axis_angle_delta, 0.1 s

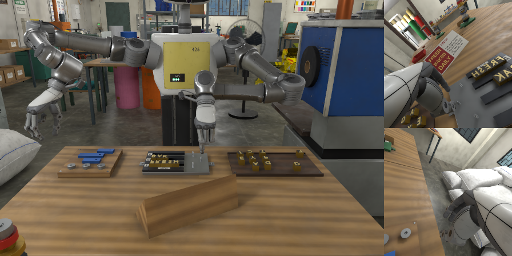R 525 -519 133, 0 1 -100, 61 -79 0, 29, tips 15 28 134, 25 73 135, 7 73 135, -11 44 72. L 566 -10 72, 3 -1 -100, -99 10 -3, 14, tips 15 -29 134, 17 -72 135, 7 -45 77, -11 -44 71. Base. Camera 1478 -184 478, -93 14 -34, 15 99 0

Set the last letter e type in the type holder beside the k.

right position: 0.0 0.0 0.0; gripper: 2.9; thumb: -0.1 0.0 0.0; index: 0.0 0.0 0.0; middle: 0.0 0.0 0.0; ring: 0.0 0.0 0.0
left position: 1.2 6.7 -0.4; rotation: 0.79 0.61 0.00 0.8; gripper: 1.4; thumb: 0.0 0.0 0.0; index: 0.0 0.1 0.0; middle: 0.0 0.0 0.1; ring: 0.0 0.0 0.0
base: 0.0 0.0 0.0
